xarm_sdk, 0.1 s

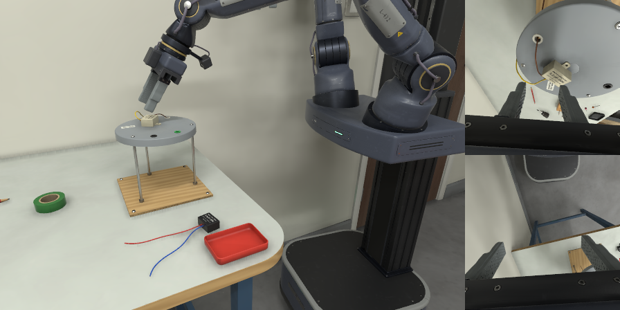R 363 -105 1226, 0 0 -100, 0 100 0, 110. L 726 92 1010, 52 -4 -85, -17 97 -16, 47. Camera 742 838 1172, -26 -89 -38, -96 29 -1
right.set_servo_cartesian([362.6, -105.2, 1225.9, 180.0, -0.1, 180.0])
right.set_gripper_position(850)
left.set_servo_cartesian([725.7, 92.3, 1010.1, -169.6, 29.9, -164.6])
left.set_gripper_position(363)

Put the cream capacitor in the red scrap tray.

right.set_servo_cartesian([362.5, -105.2, 1225.9, 180.0, 0.0, 180.0])
left.set_servo_cartesian([718.6, 100.3, 1009.3, -172.8, 30.6, -175.1])
